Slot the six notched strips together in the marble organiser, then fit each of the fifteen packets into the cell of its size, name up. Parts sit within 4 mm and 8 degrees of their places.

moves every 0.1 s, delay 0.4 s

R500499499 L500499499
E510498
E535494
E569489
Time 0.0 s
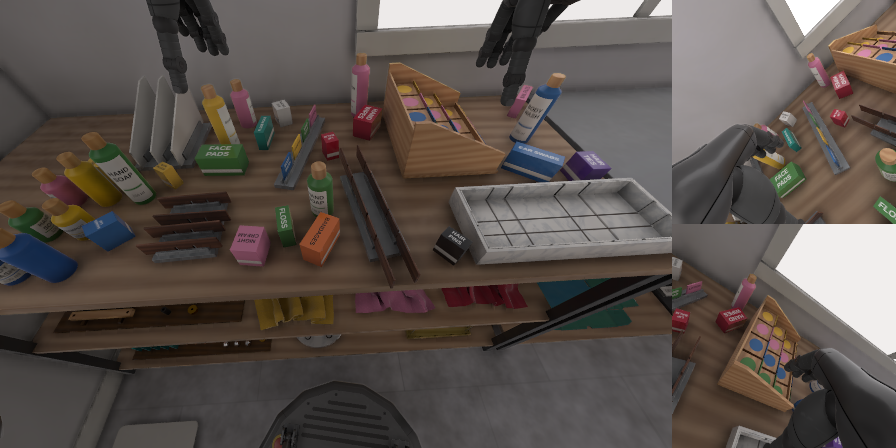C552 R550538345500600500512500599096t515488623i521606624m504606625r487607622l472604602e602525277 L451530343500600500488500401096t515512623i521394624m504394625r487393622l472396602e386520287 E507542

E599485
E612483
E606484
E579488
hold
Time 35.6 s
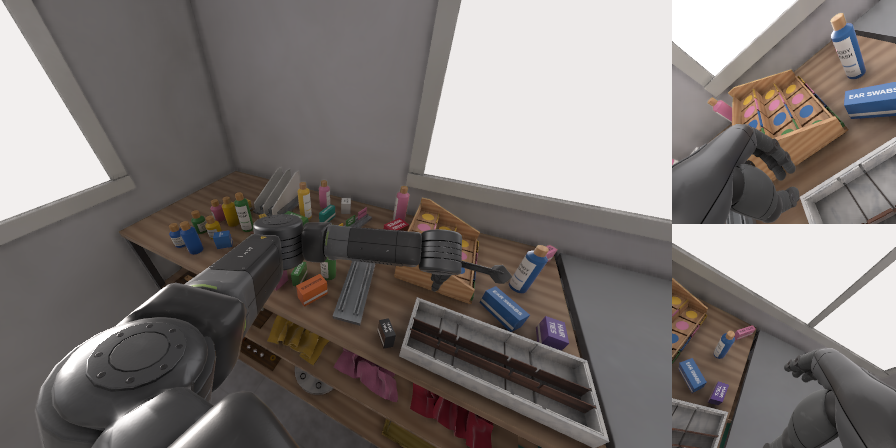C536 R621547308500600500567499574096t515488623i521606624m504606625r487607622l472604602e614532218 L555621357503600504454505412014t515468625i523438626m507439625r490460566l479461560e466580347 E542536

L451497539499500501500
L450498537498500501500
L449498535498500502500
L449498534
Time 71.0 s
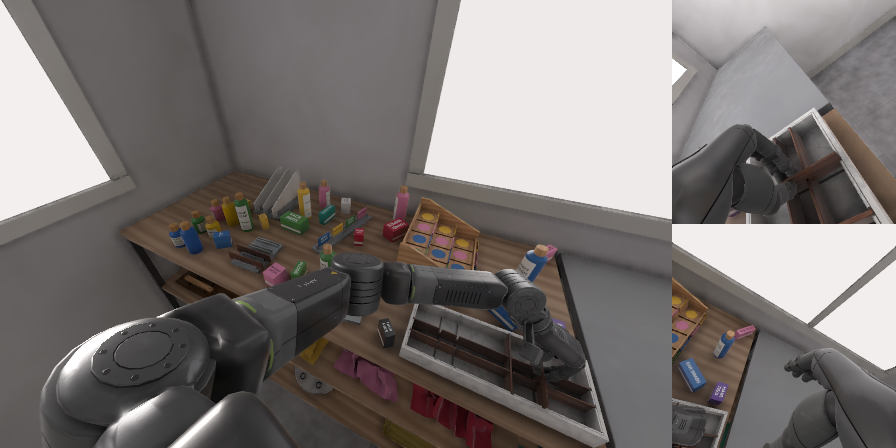C536 R621547308500600500567500574096t515488623i521606624m504606625r487607622l472604602e614531218 L604643311507600497409508540000t515461624i524448625m507447625r490457556l478458551e503589327 E542536

Lt500501500i500498500m500498500
Lt500501500i500498500m500498500
Lt500502500i500497500m500497500
Lt500505500i500493500m500494500r500502503l500501503
Lt500504500r500503504
Lt500502500r500502506l501502506
Ll500501504
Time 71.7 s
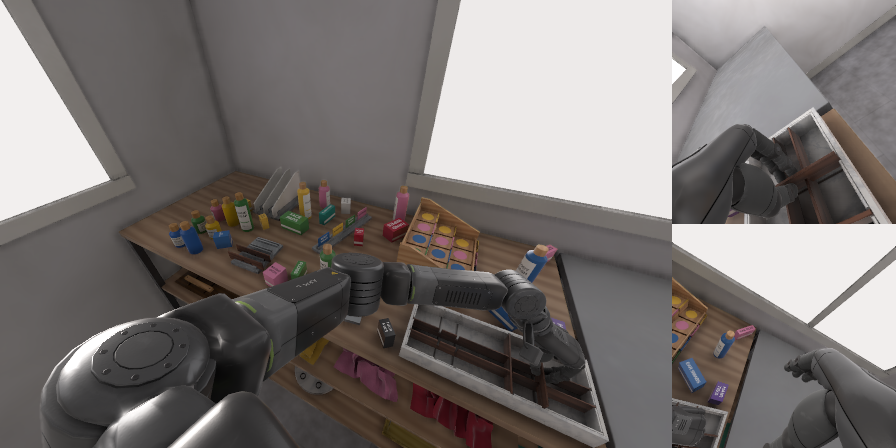C536 R621547308500600500567500574096t515488623i521606624m504606625r487607622l472604602e614531218 L604643311507600497409507540004t515464625i524446626m507444625r490457556l478458551e502589327 E542536

L499498500l500500503
L499495500501501501500r500500502l500500502
L499493500501502502500r500500502l501501502
L499492500501503503500r500500502l501500501
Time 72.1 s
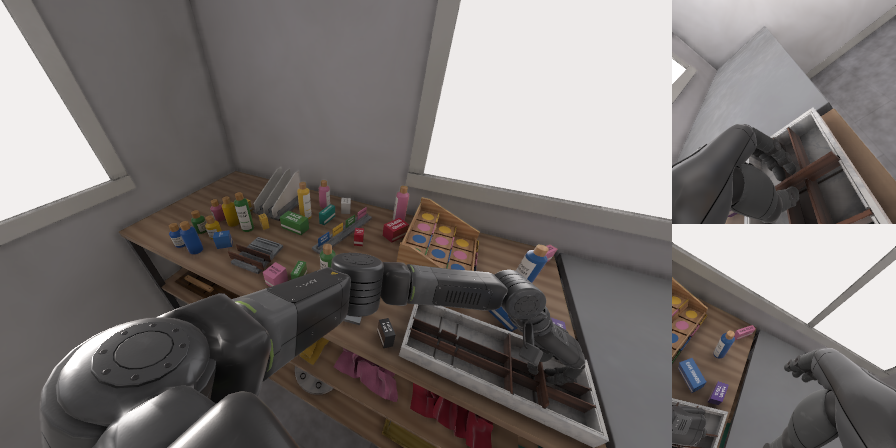C536 R621547308500600500567500574096t515488623i521606624m504606625r487607622l472604602e614531218 L604643311507600497409507540014t515468625i524439626m507439625r490460560l478460554e502589327 E542536

L499492500501503503500r500500502l500500501
L498492500501503502500l500500501
L496493501501502502500
L495494502501502502500
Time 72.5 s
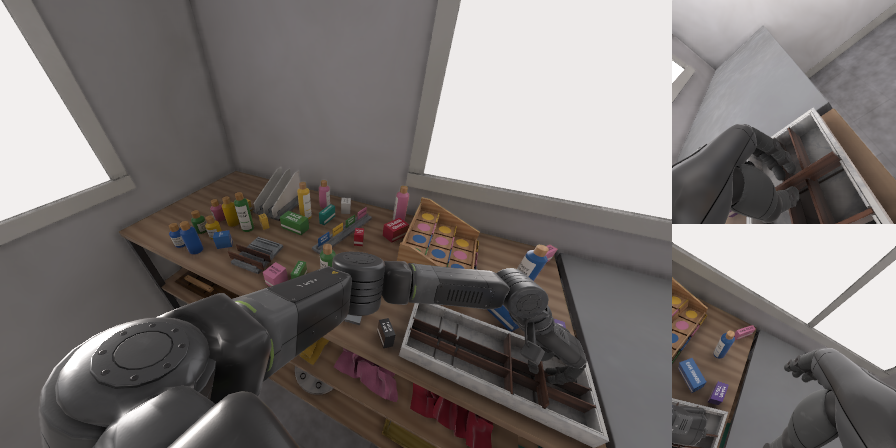C536 R621547308500600500567500574096t515488623i521606624m504606625r487607622l472604602e614531218 L604642311506600498409506541014t515468625i524439626m507439625r490460564l478461558e503588327 E542536

L494494503e501492504
L494496503501501501500e499494504
L493497503
L494500501
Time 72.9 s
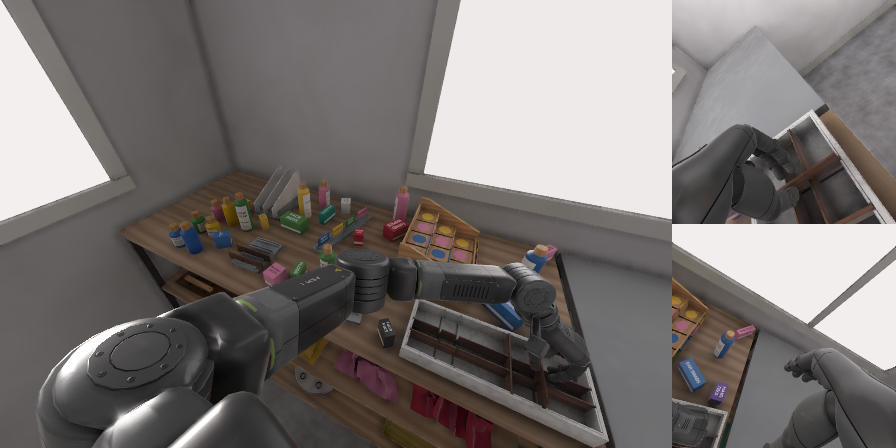C536 R621547308500600500567500574096t515488623i521606624m504606625r487607622l472604602e614531218 L604640311502600499410502544014t515468625i524439626m507439625r490460566l479461559e505586327 E542536

L496502501
L498504501
L498505500
L498507500
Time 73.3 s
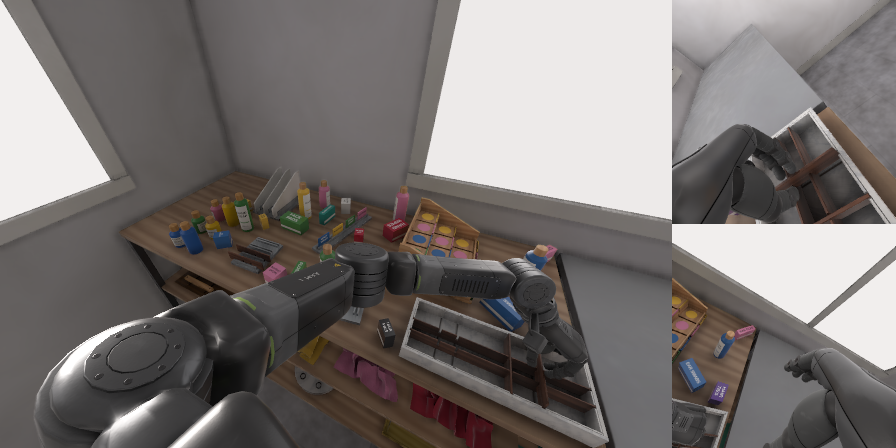C536 R621547308500600500567500574096t515488623i521606624m504606625r487607622l472604602e614532218 L602638313501600500411500546014t515468625i524439626m507439625r490460566l479461560e504584329 E542536

L498508500
L498509500
L498507500i499500500
L498507500
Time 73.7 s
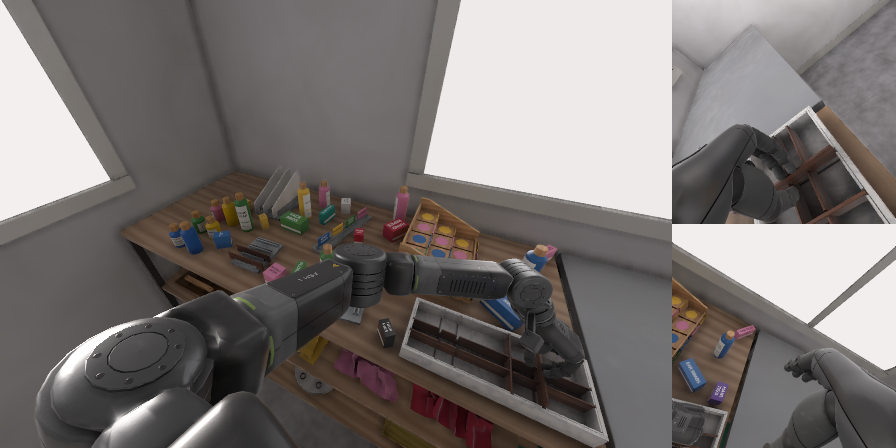C536 R621547308500600500567499574096t515488623i521606624m504606625r487607622l472604602e614532218 L602639313501600500411501546014t515468625i524439626m507439625r490460566l479461560e504585329 E542536

L498507500
hold
L498502501
L498498501500500501500
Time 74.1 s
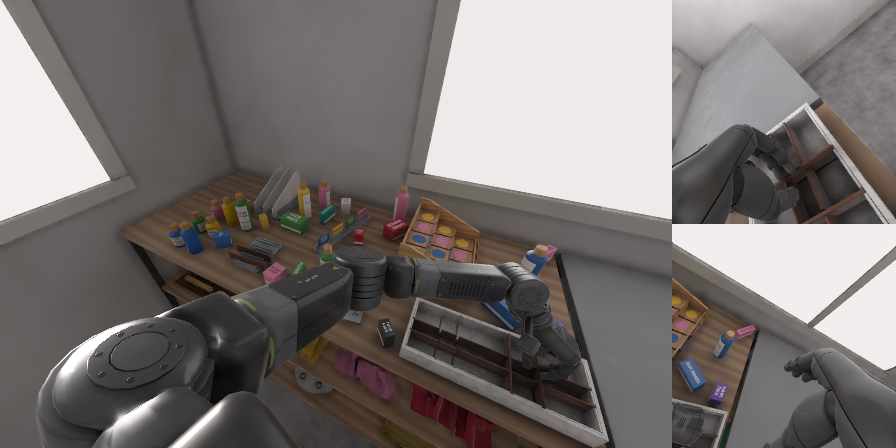C536 R621547308500600500567500574096t515488623i521606624m504606625r487607622l472604602e614532218 L602642313501600500411501546014t515468625i524439626m506439625r490460566l479461560e504586328 E542536

L498496501m500499502
L498495500i501500499
hold
Lm500500499
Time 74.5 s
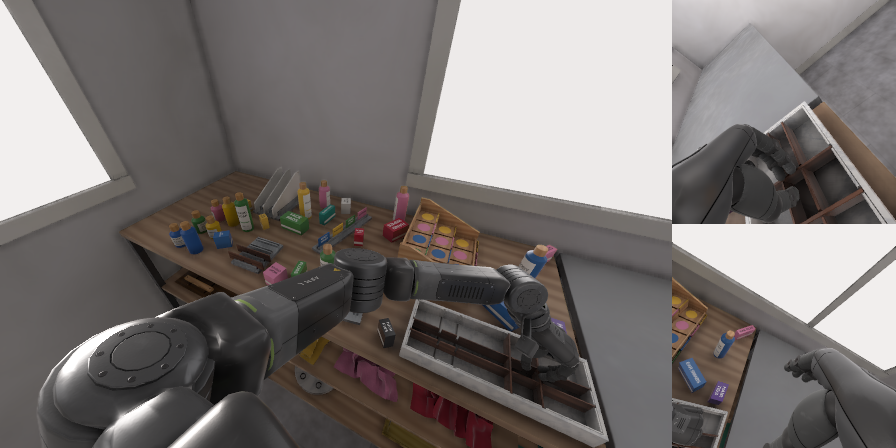C536 R621547308500600500567499574096t515488623i521606624m504606625r487607622l472604602e614532219 L602643313501600500411501546013t515468625i523439626m506440624r490460566l479461560e504587328 E542536

L499498500i500500501
L499498500
L498497500t500502500i500498500m500498500
L494491504500497499500
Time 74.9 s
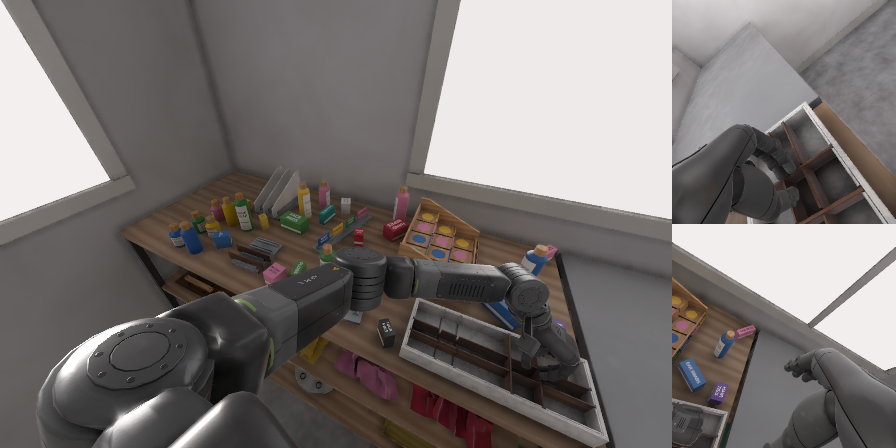C536 R621547308500600500567500574096t515488623i521606624m504606625r487607622l472604602e614532218 L601642313500600500411500546014t515468625i524439625m506439626r490460566l479461560e504586328 E542536

L487483511500494498500
L474477522498489494500
L463476530497487490500
L455480534495486486500e431504531
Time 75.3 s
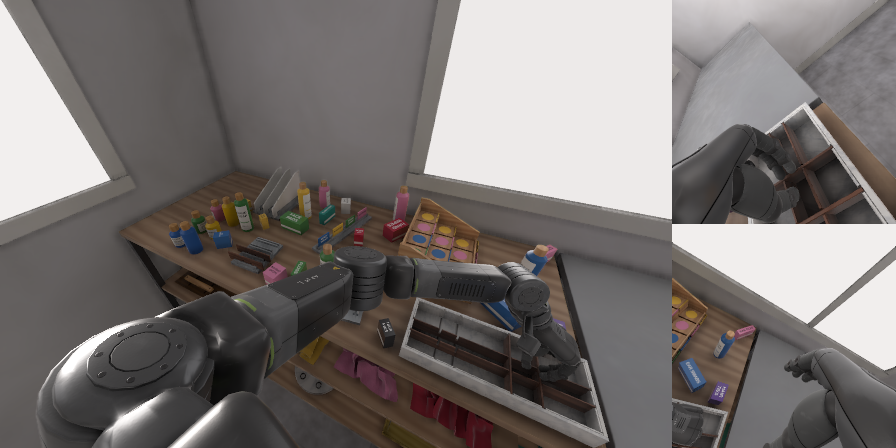C536 R621547308500600500567500574096t515488623i521606624m504606625r487607622l472604602e614532218 L601642313500600500411500546016t515469625i524438625m506438625r490460566l479461560e504586328 E542536

L456482531494487484500
L457486529494488483500
L459487526493489483500
L460489526493490483500
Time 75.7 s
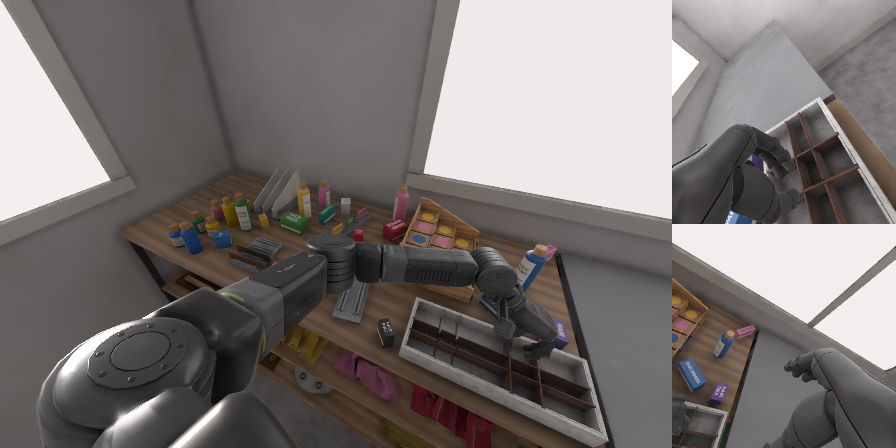C536 R621547308500600500567500574096t515488623i521606624m504606625r487607622l472604602e614532218 L590633323512599498406512530018t515470625i524437625m506437625r490460566l479461560e484586340 E542536

L460489525492490483500
L459490525492490482500
L458490524491490483500
L455490525491490483500
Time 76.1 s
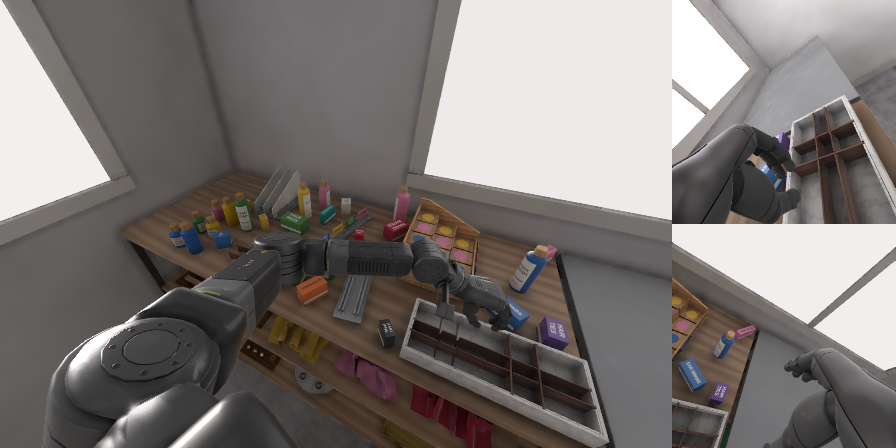C536 R621547308500600500567500574096t515488623i521606624m504606625r487607622l472604602e614532218 L577628332532595493407533516018t515470625i524437625m506437625r490460566l479461560e464588344 E542536

L454489526490490484500
L451489528490489485500
L449488529489489487500
L446488530490490489500
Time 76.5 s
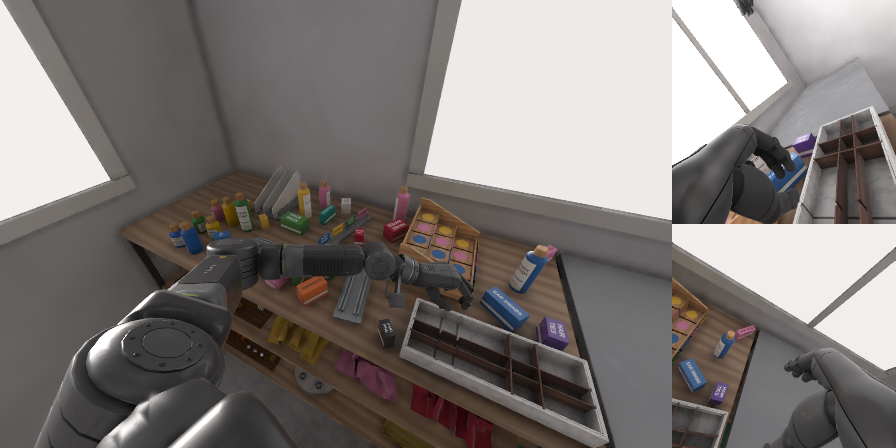C536 R622547308500600500567500574096t515488623i521606624m504606625r487607622l472604602e614532218 L562624342554584489416554499018t515470625i524437625m506437625r490460566l479461560e441591342 E542536

L445488529490491491500
L445489528490491495500e465496477
L445489528490492499500
L446488527492492502500e468479487
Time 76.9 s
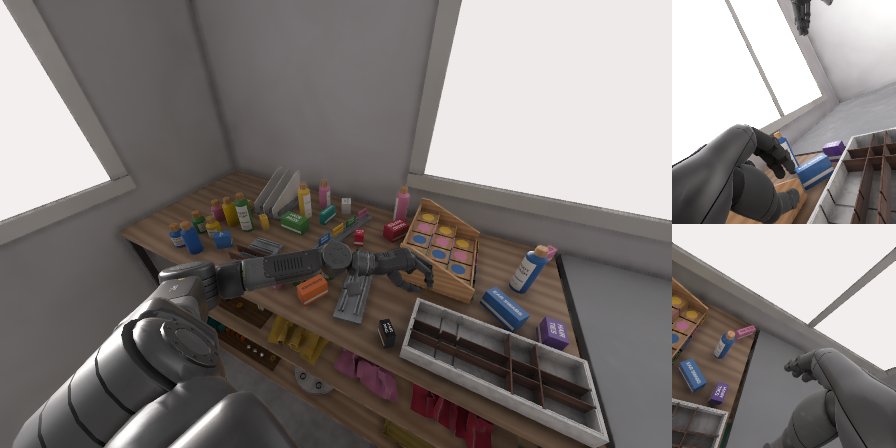C536 R622547308500600500567500574096t515488623i521606624m504606625r487607622l472604602e614532218 L544619353570571488429567479018t515470625i524437625m506437625r490460566l479461560e422597331 E542536

L446488527493492505500e471479487
L446489526493492508500e472473489
L445490526494492511500
L445491525495492513500
